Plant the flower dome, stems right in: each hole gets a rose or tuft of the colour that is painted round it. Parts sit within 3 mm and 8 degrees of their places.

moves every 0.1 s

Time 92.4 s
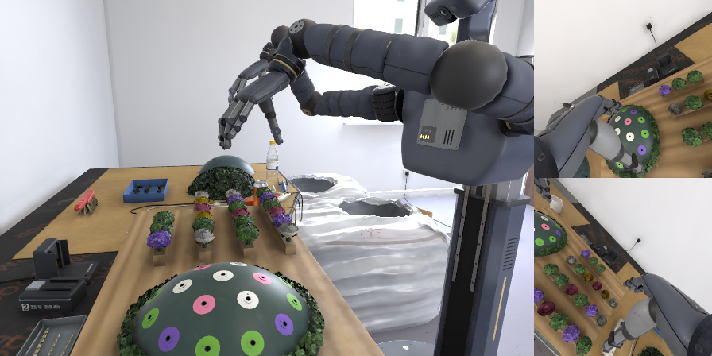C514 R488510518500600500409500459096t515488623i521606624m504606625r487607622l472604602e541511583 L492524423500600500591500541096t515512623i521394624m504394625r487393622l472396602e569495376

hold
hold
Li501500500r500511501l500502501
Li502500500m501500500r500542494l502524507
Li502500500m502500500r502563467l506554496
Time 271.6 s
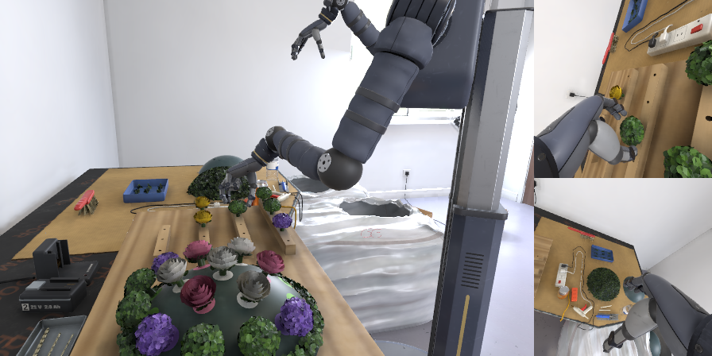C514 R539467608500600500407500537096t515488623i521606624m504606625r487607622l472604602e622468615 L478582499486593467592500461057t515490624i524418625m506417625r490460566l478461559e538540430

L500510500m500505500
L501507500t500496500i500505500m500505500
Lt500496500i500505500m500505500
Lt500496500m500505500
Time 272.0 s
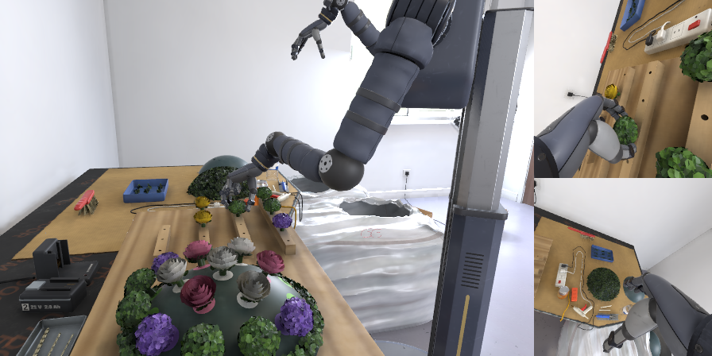C514 R539467608500600500407500537096t515488623i521606624m504606625r487607622l472604602e622468615 L478585499486593467592500461047t515486624i524424625m506423626r490460566l478461559e539541430

Lt500501500i500499500m500505500
Lt500496500i499501500m500501499
Lt500491499i499503500m500502499r500500497l501500498
Lt501486498i499506499m500504498
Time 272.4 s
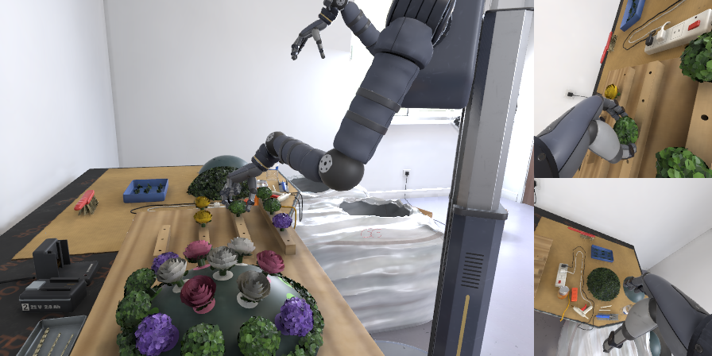C514 R539467608500600500407500537096t515488623i521606624m504606625r487607622l472604602e622468615 L478585499486593467592500460046t515485624i523424625m506424625r490460566l479461559e539541430

Lt501489498r500500497l501500497
L500499500t501488499i500507499m500507499r500500497
L499494500r500500497l500500498
L499487499r500500497l500500498
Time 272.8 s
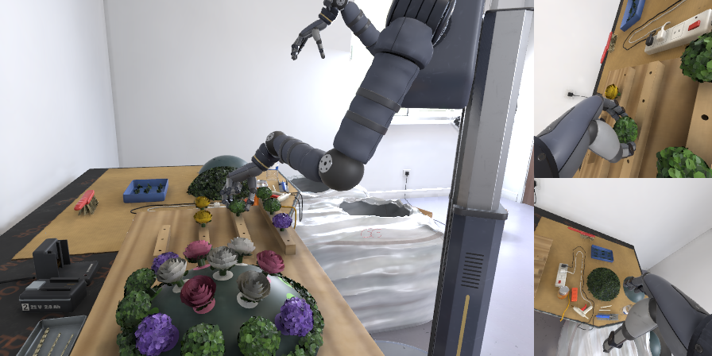C514 R539467608500600500407500537096t515488623i521606624m504606625r487607622l472604602e622468615 L478584499486593467592500460042t515483624i524426625m506426625r490460562l479460556e539541430

L500482496t500489498r500500497l500500498
L501480490499500500500
L503483477495501500500r500499497l500499498
L504487464492502500500
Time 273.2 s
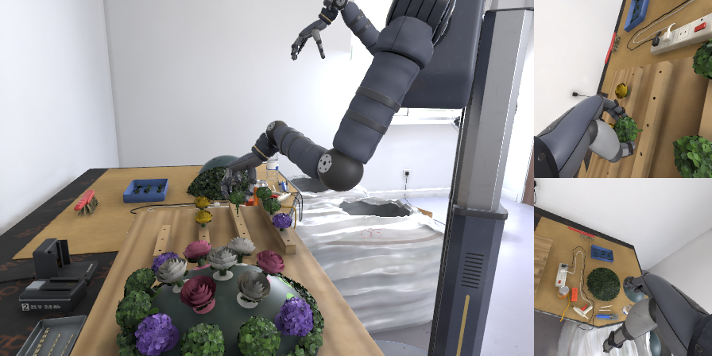C514 R539467608500600500407500537096t515488623i521606624m504606625r487607622l472604602e622468615 L478576494486592465592499460040t515481624i524426625m506426625r490460559l479460553e538540427

L504491454488502500500e496496467
L504493450485502500500t501491499r500499499l500499498
L505495449484503500500
L505496449484503499500t501489498i499507499m500507498l500499499
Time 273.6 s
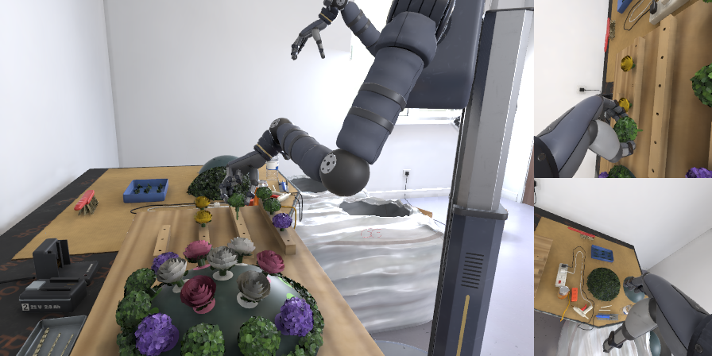C514 R539467608500600500407500537096t515488623i521606624m504606625r487607622l472604602e622469615 L480572472483583447590491457039t515481624i524427625m506427625r490458557l478459551e537538412

L505497449483503499500r499499499
L504498449483502500500
L505500448484502500500
L505501448484503500500e502483464
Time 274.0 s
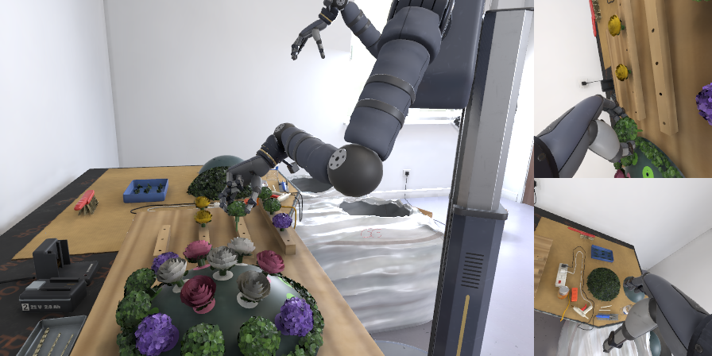C514 R539467608500600500407500537096t515488623i521606624m504606625r487607622l472604602e622469615 L482571448481568429588480457038t515481624i523428625m506428625r490458556l478458551e538533396

L504502449485503500500e502481465
L504502452486502500500e504482468
L504503459490501500500e505483473
L502505468494501500500
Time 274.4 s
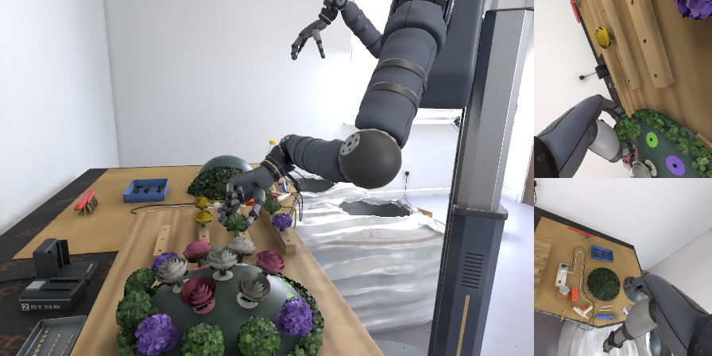C514 R539467608500600500407500537096t515488623i521606624m504606625r487607622l472604602e622468615 L484571427478553418587472459037t515481624i523428625m506428625r490458556l478458551e540525382

L501506479
L500506488
L500504495
hold
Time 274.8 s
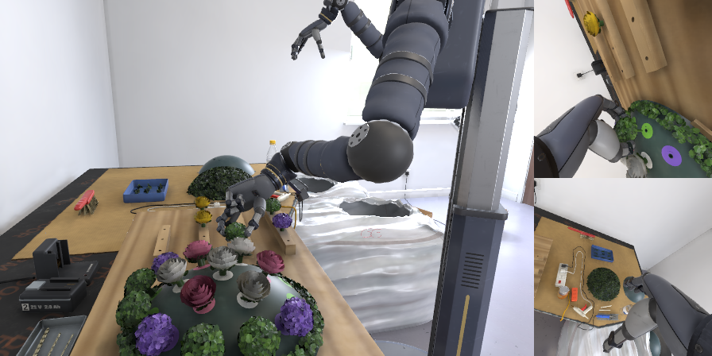C514 R539467608500600500407500537096t515488623i521606624m504606625r487607622l472604602e622468615 L484573421478551417586471459037t515480624i523428625m506428625r490458556l478458551e542522378

hold
hold
L500502498
L500505496
L500506495
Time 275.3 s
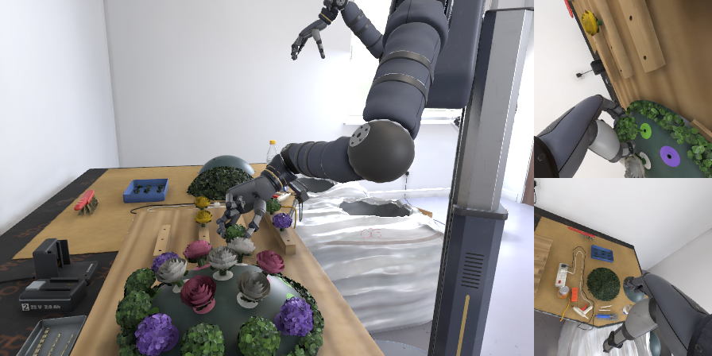C514 R539467608500600500407500537096t515488623i521606624m504606625r487607622l472604602e622468615 L484574420478551417586471459037t515480624i523428625m506428625r490458556l478458551e542522377

L500506494
L500507494
L499508493
L500508493
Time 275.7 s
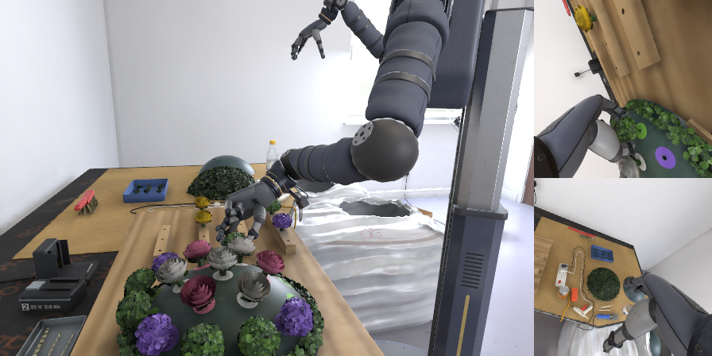C514 R539467608500600500407500537096t515488623i521606624m504606625r487607622l472604602e622468615 L484578417478551417587471459037t515480624i523428625m506428625r490458556l478458551e543521376

L500507494
L500505496
L500504497
L500502498
